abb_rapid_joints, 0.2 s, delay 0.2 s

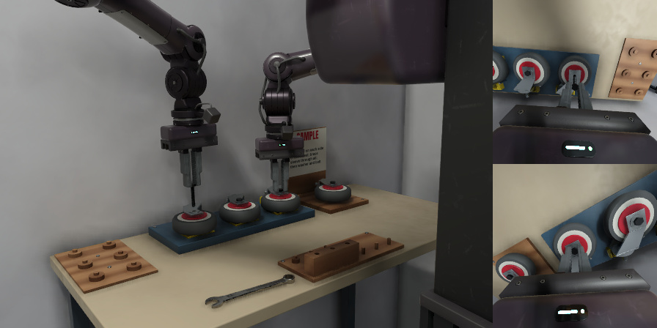R joints 71 13 -91 69 -78 -15 157, 508 -40 921, 0 0 -100, 22 97 0, 11. L joints 91 43 -111 100 -70 -2 155, 468 200 975, 0 -1 -100, -15 99 0, 11. Torso joints 860. Base. Camera -447 506 1202, 88 -42 -20, -44 -90 -3
T_ROB_R: MoveAbsJ [71.5,13.5,-91.2,68.8,-77.9,-14.7,156.8], vmax, fine, tool0;
T_ROB_R: g_MoveTo 11.4;
T_ROB_L: MoveAbsJ [91.3,42.8,-111.0,99.6,-69.8,-2.3,155.0], vmax, fine, tool0;
T_ROB_L: g_MoveTo 11.4;
Set_torso [859.9];
Set_base [0.0,0.0,0.0];

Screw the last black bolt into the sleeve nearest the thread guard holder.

T_ROB_R: MoveAbsJ [71.5,13.3,-91.4,68.5,-77.9,-14.7,156.5], vmax, fine, tool0;
T_ROB_R: g_MoveTo 26.4;
T_ROB_L: MoveAbsJ [91.4,42.8,-110.9,99.7,-69.8,-2.4,155.0], vmax, fine, tool0;
T_ROB_L: g_MoveTo 0.4;
Set_base [-0.1,0.0,0.0];
